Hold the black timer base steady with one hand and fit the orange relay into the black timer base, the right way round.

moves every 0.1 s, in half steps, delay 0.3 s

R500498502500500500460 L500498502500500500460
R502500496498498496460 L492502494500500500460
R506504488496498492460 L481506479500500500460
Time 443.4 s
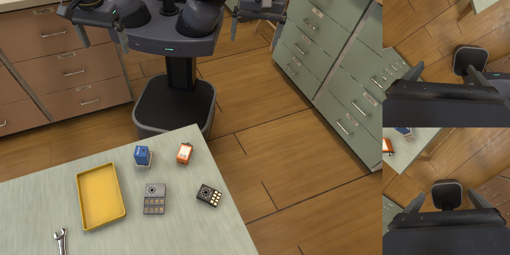C555 R435609396500600500403500525110e408526465 L542611405500600500403500525110e542522478

R513508476495496484500 L467514461
R517512467493494478460 L456520446500502500460
R521514461491492474472 L446526436500502500465
R526514457489492472500 L441530430498502500500
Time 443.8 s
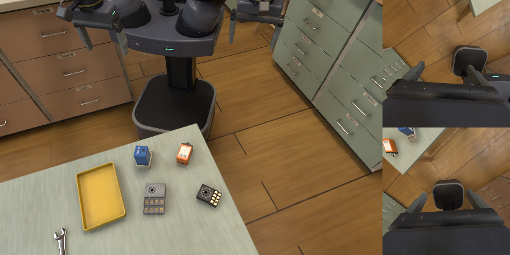C555 R437610393506600498403507523086e407526463 L538613401500600500403500525093e543522472

R528514453489492470500 L439534428
R526512453487492469500 L441536428498502500500
R524512455487492471500 L441536430
R526512455487492469500 L441538428498502500500
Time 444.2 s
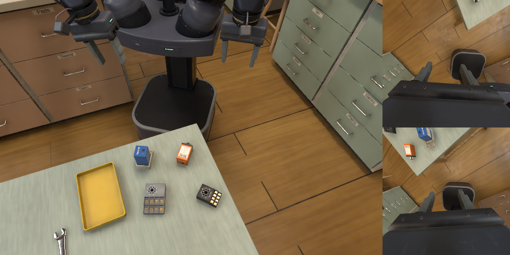C555 R443614383527596492405528516058e403530457 L526620386500600500404500526058e543525453

R526514455487492469500 L443542430
R526512455485492471500 L443544432500502500500
R526510455485492471500 L443546432
R524510453485492471500 L445548432498502502500
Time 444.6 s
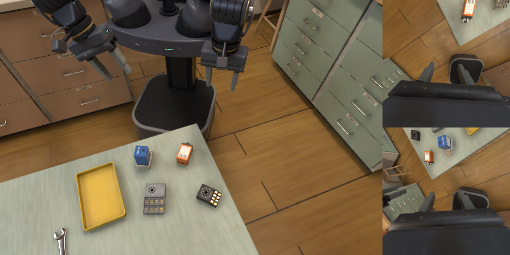C555 R448617373547587486413549507058e397536450 L514629370500600500404500527058e538532434

R524510453485494471500 L446552434498502502500
R524510455485494471500 L450554436498502500500
R524510457485494471500 L452558442498502500500
R519508461485496473500 L458556450498502500500
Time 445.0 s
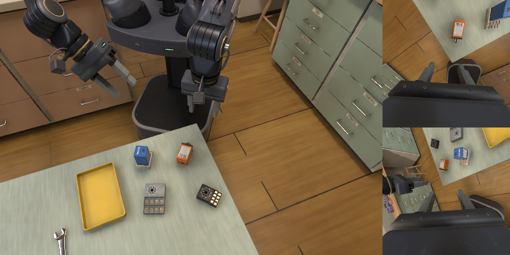C555 R453619362565574481424565496058e391546442 L502639355500600501404500529058e531542417

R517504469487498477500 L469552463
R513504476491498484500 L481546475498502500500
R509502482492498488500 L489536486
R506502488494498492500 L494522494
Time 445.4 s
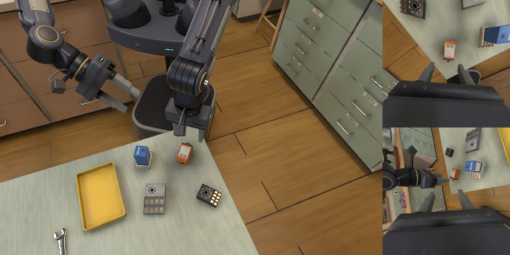C555 R458622353578558476438578486058e385558435 L493652344500600500405500530058e522554406

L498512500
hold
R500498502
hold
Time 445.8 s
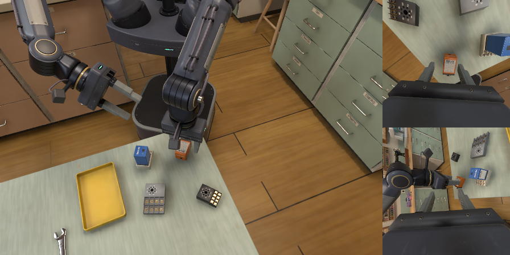C555 R459622350582552475444581482058e383563433 L491658342500600500405500531058e521558403

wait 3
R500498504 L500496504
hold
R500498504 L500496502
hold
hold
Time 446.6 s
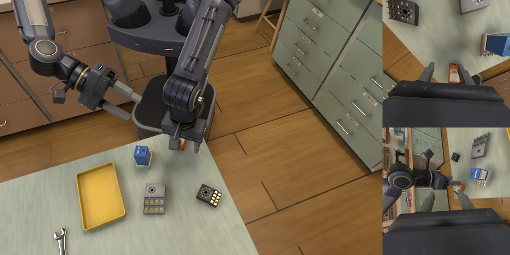C555 R459622350582552475444581482058e383563433 L491658342500600500405500531058e521558403

L495496514
L493494526
L491494536
L490498542
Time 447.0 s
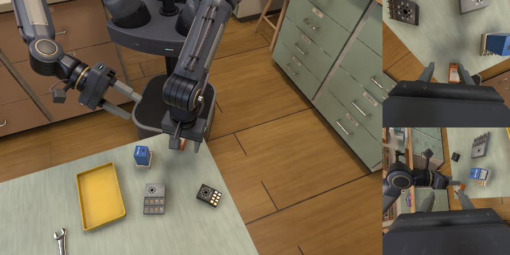C555 R459622350582552475444581482058e383563433 L491657343500600500405500531058e521557403

R500498502 L488502542500498500500
L491508538
L493516528
L495522516
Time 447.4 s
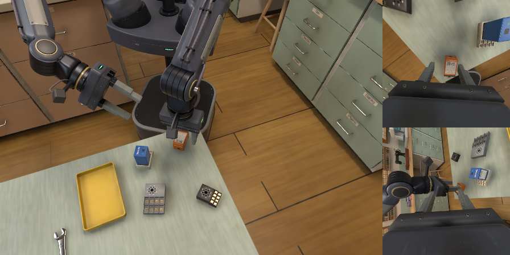C555 R459622350582552475444581482058e383563433 L489657351500600499405500530058e521552407

L498526510
L500526504
L500524502
L500520500
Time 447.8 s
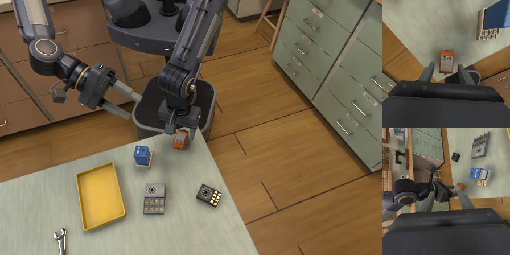C555 R459622350582552475444581482058e383563433 L488662355500600500405500530058e520553406

L500514502
L502510502500500500460
L500504502500500500460
L500500500500500500460
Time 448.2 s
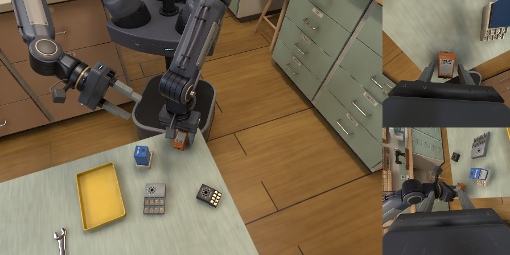C555 R459622350582552475444581482058e383563433 L488666355500600500405500530058e519555404

hold
L500498502500500500460
L500498502500500500463
L500496502
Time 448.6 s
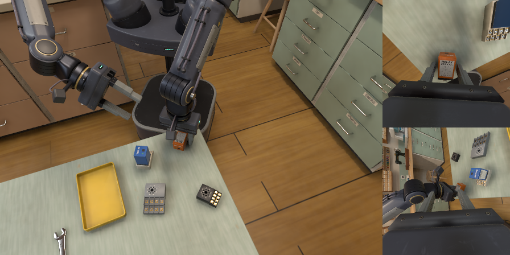C555 R459622350582552475444581482058e383563433 L488667355500600500405500530037e519556404

L500488502
L500478502500500502500e512494504
L498466500498506508500e528488511
R502500502 L498456498493512516500
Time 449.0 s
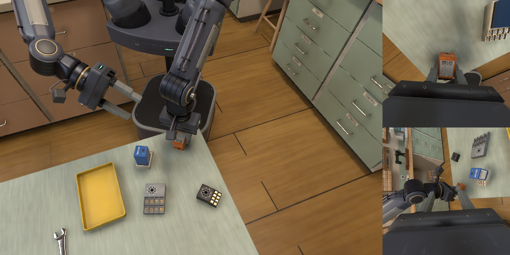C555 R459622350582552475444581482058e383563433 L488666355500600500405500530035e519555404

R512504498 L494450496489520526500
R522512495 L492444494485526533500
R536522491 L492444490483530537500
R544528488 L495446486479532539500
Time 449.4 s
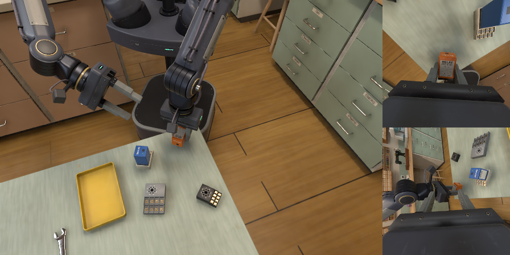C555 R460622350582552475444581482058e384563432 L487658354489599496408491538035e528551408

R548528488 L497454480477530537500
R544526488 L497462474479526531500
R538522489 L499476474481520525500
R530518491 L501488476483516521500
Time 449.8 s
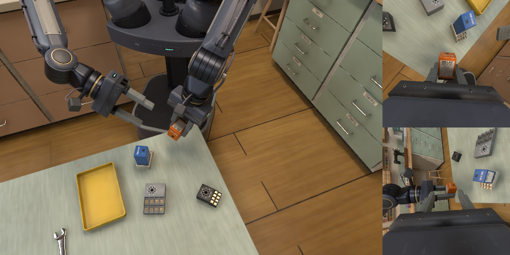C555 R469628347582552475444581482058e389568427 L486647351461591488424475560035e545552414

R522512497 L501494482487510516500
R512504498 L500498490492506508500
R504502502
hold
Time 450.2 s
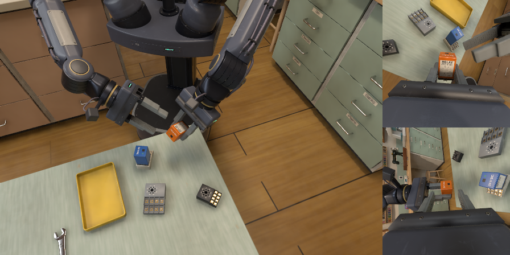C555 R476633345582552475443581482058e394572424 L486644345445582483436472572035e555559414

hold
hold
hold
hold
R498496502 L498498502
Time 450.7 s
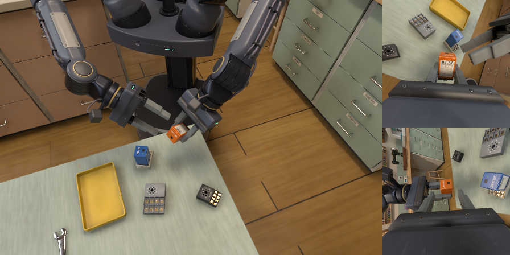C555 R477633345582552475444581482058e395572424 L486644345444581482437473573035e556559414

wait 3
R508504500 L498498504
R520512497
R530520493
R534522489
